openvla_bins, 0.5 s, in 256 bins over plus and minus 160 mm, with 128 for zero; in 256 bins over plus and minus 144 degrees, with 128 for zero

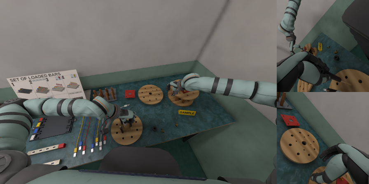R 225 -1 645, 0 65 76, -29 -73 62, 42, tips 13 12 105, 20 66 105, 6 67 106. L -46 157 495, 4 63 78, -96 24 -15, 5, tips 13 -30 105, 21 -47 106, 5 -47 105. Base. Head 3 49. Camera 663, 0 -65 -76

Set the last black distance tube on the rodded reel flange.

128 128 128 128 128 128 135 128 128 128 128 128 128 128 128 128 128 142 145 128 128 128 0 128 128 128 128 128 128 128 128 128 128 128 128 128 128
